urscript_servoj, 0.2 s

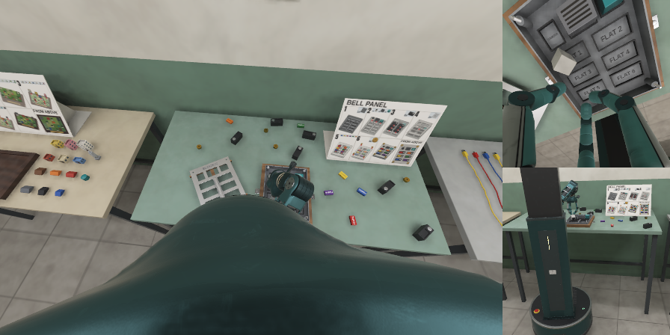R joints 41 -5 125 34 -96 131, 327 -141 948, 0 0 -100, -95 -32 0, 31, tips 0 -44 153, 12 7 152, -12 7 153. Torso joints 788. Base. Head -7 62. Camera 82 -8 1664, 47 -5 -88, -12 -99 0
servoj([0.7211, -0.0901, 2.1737, 0.5932, -1.6746, 2.2801])
rq_move(201)
set_thumb([0.000, -0.044, 0.153])
set_index([0.012, 0.007, 0.152])
set_middle([-0.012, 0.007, 0.153])
set_torso([0.788])
set_base([0.000, 0.000, 0.0000])
set_head([-0.1171, 1.0830])

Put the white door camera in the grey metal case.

servoj([0.7048, -0.0803, 2.1580, 0.5851, -1.6634, 2.2889])
rq_move(200)
set_thumb([0.000, -0.045, 0.153])
set_base([-0.010, 0.000, 0.0002])
